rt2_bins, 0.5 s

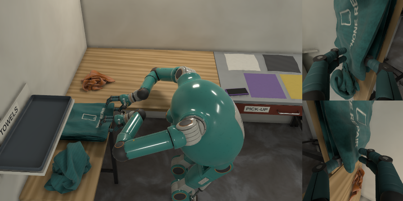R 538 -179 870, 89 1 -45, 45 1 89, 29, tips 0 -24 145, 12 22 146, -12 22 146. L 545 8 872, 90 0 -43, -43 0 -90, 31, tips 0 25 146, 12 -22 147, -12 -23 147. Base. Camera 213 1228 2074, 4 -77 -63, -100 -5 0

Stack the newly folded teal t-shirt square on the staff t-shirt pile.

0 106 132 131 129 127 130 196 128 129 129 128 128 128 128 128 128 106 128 130 127 128 129 197 128 126 128 128 128 128 128 128 128 128 128 128
